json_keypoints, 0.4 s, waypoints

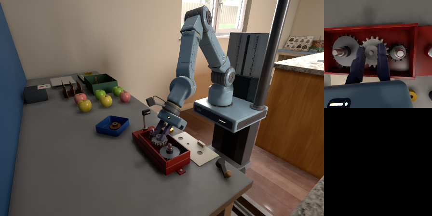R 659 211 868, 66 11 -74, 16 -99 0, 22. Camera 934 658 1214, -50 -76 -42, -83 55 -1
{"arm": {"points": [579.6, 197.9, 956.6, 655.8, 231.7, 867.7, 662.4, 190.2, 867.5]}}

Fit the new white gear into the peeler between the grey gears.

{"arm": {"points": [580.4, 196.2, 943.2, 656.6, 226.9, 854.2, 662.4, 195.2, 854.1]}}
